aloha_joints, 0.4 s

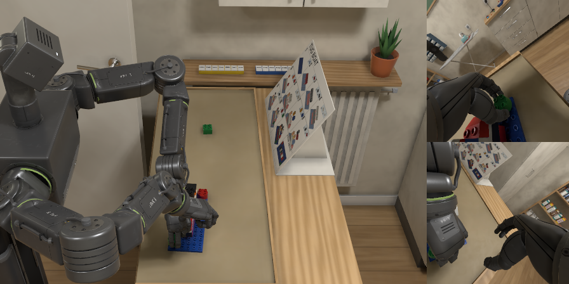R joints 124 46 -127 132 62 -49 75, 450 -109 163, 0 0 -100, 92 39 0, 50, tips 12 7 104, 20 70 105, 5 70 105, -9 34 55, -18 33 50. L joints 93 25 -116 116 66 -32 24, 386 -50 44, 0 0 -100, -19 98 0, 25, tips 13 -18 104, 20 -56 105, 5 -56 106, -9 -36 47, -18 -35 43. Torso joints 726. Base. Camera 471 -1004 1172, 1 77 -64, 100 -1 1
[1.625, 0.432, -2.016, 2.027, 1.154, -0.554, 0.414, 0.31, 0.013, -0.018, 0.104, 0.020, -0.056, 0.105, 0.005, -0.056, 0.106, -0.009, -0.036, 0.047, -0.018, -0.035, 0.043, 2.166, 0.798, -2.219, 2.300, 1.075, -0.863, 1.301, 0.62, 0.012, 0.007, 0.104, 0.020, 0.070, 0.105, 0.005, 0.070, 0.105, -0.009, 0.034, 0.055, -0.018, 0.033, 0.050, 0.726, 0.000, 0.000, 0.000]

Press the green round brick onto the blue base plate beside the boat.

[1.603, 0.429, -2.020, 2.018, 1.125, -0.552, 0.423, 0.13, 0.014, -0.034, 0.100, 0.019, -0.048, 0.103, 0.005, -0.046, 0.102, -0.009, -0.036, 0.047, -0.018, -0.035, 0.043, 2.166, 0.798, -2.219, 2.300, 1.075, -0.863, 1.301, 0.62, 0.012, 0.007, 0.104, 0.020, 0.070, 0.106, 0.005, 0.070, 0.105, -0.009, 0.034, 0.054, -0.018, 0.033, 0.050, 0.726, 0.000, 0.000, 0.000]
